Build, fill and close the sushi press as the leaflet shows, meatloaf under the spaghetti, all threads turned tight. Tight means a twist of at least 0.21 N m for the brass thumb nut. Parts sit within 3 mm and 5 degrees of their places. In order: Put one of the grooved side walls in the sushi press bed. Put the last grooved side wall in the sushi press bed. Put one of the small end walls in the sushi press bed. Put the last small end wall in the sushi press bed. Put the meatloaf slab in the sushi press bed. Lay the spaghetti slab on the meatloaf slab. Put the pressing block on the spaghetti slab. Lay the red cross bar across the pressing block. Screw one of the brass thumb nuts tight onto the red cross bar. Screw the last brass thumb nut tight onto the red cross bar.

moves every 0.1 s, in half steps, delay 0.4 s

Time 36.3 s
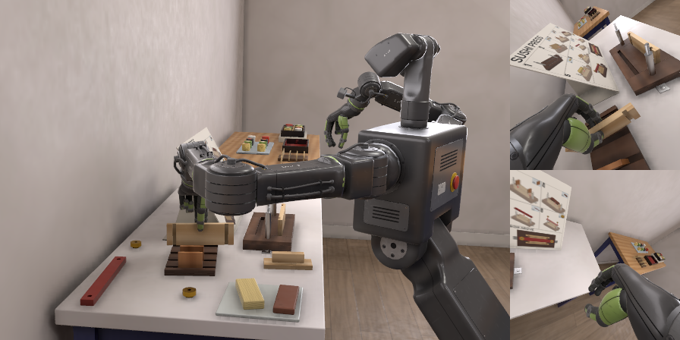C512 R566576708498600498436500577022t515528624i524565626m507565625r490540566l478539560e654554703 L469611598501600499513499401008t515466624i524444625m507443625r490460560l479460554e490563501

L547490572501440502500e461482638
L543490573498440501500
L541490574498440501500t502487496r500499499
L541490574498442501500
L541490574498442501500e522478652
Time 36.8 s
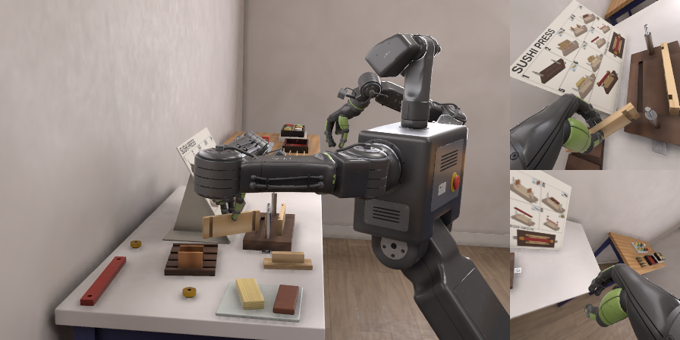C512 R566576709498600498436500577022t515528624i524565626m507565625r490540566l478539560e654554703 L487609613499600498561499420008t515466624i524444625m507443625r490459557l479459552e482560520

L539490575497446499500e541448641
L538490576498454501500e553446626
L531502563498466501500e551462599
L519524535500484500500e531484556
L505530511e512500521
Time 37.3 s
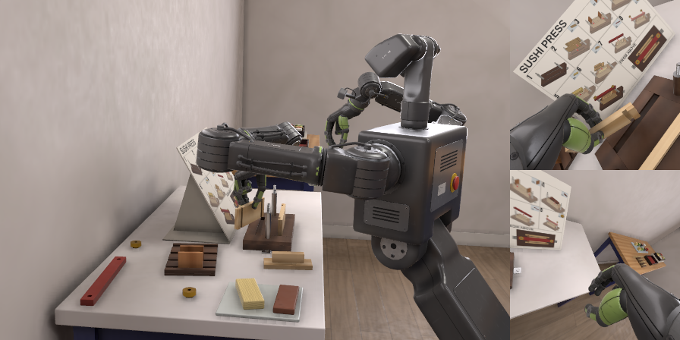C512 R566576709498600498436500577022t515528624i524565626m507565625r490540566l478539560e654554703 L499607633499600495593499464008t515466624i524444625m507443625r490458556l478458551e481555561

L500518500
hold
hold
hold
L502498496
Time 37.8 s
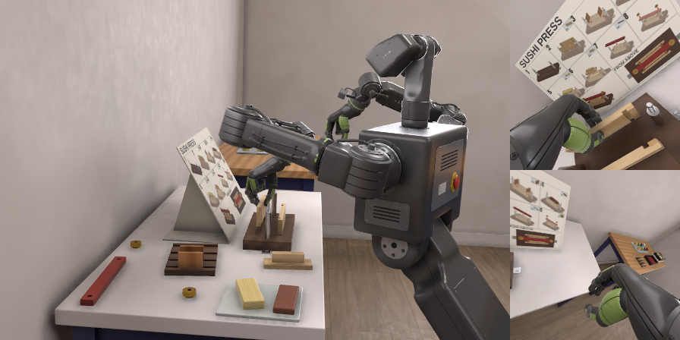C512 R567576709498600498436500577022t515528624i524565626m507565625r490540566l478539560e654554703 L506610647500600493599500489008t515466624i524444625m507443625r490458556l478458551e491547582

L499500491500498500500
L497502488
L497502492
L499502496
L501504497
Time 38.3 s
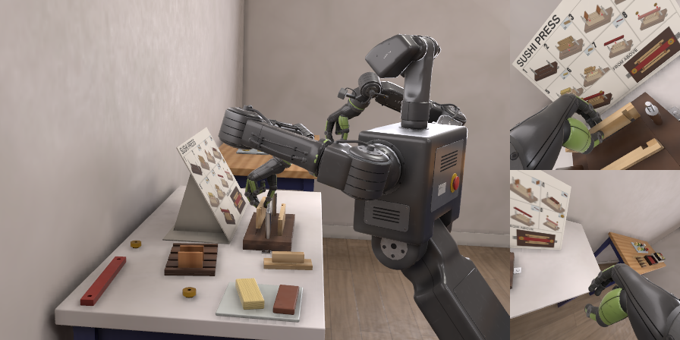C512 R566576709498600498436500577022t515528624i524565626m507565625r490540566l478539560e654554703 L506611647500600494599499489008t515466624i524444625m507443625r490458556l478458551e491547583

L502504499
L502504499
L502504499
L500504500502500499500
L500504500503500498500
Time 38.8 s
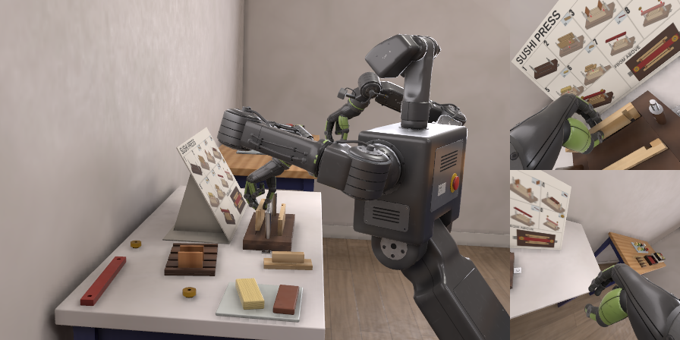C512 R566576709498600498436500577022t515528624i524565626m507565625r490540566l478539560e654554703 L505612646500600494599499490008t515466624i524444625m507443625r490458556l478458551e491548582

L501506497504500499500
L501508494507500500500
L502508492507500500500
L502506492506500498500
L499502496
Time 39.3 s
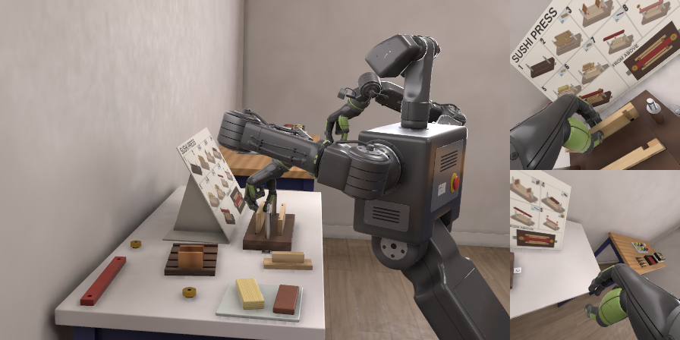C512 R566576709498600498436500577022t515528624i524565626m507565625r490540566l478539560e654554703 L505614647501600495599499490008t515466624i524444625m507443625r490458556l478458551e490549582

L499500496
L501500497
hold
hold
L501498497t501491498i499504499m499504499
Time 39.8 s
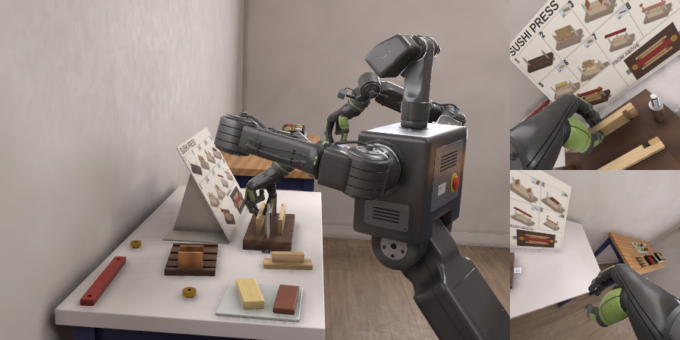C512 R566576709498600498436500577022t515528624i524565626m507565625r490540566l478539560e654554703 L505616646502600500599498490008t515466624i524444625m507443625r490458556l478458551e489551580

L501496497t500498500i500501500m500501500
Lt500502500i500499500m500499500
L501492497t500504500i500497500m500497500
L501478497t500505500i500493500m500493500r500500501l500500501
L501460497t500505500i500493500m500493500r500500503l500502504
L501444497t500502500r500501503l501503504
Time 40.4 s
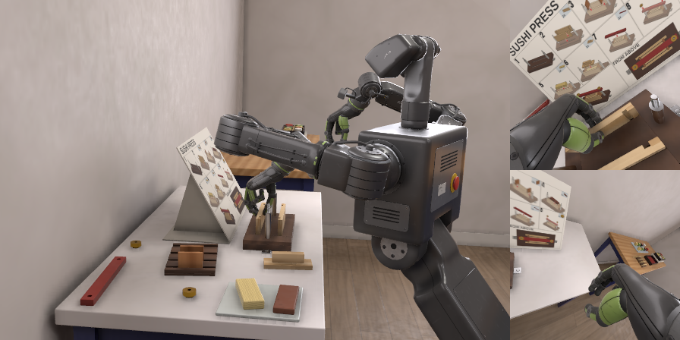C512 R566576709498600498436500577022t515528624i524565626m507565625r490540566l478539560e654554703 L505616646502600499599498490009t515467624i524443626m507443625r490458556l478458551e489551580

L502442496r500502507l500501504
L501462497r500501505l500500502
L501486497l500500502e504488502
Lr500500502
Lr500500502l500500502
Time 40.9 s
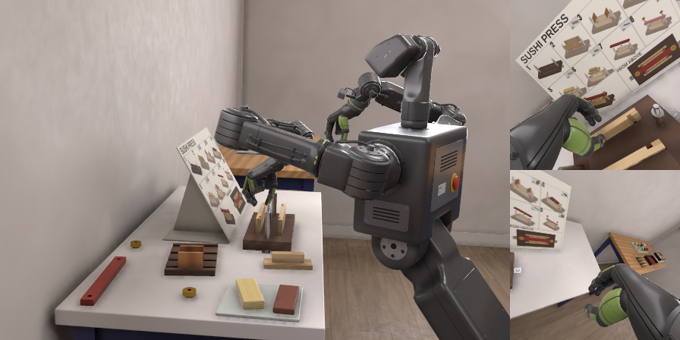C512 R566576709498600498436501577022t515528624i524565626m507565625r490540566l478539560e654554703 L505607646502600500599498490022t515472624i524435625m507435625r490459559l479461554e489547579

Lr500500502
Ll501500502
hold
L499498496
Ll500500501
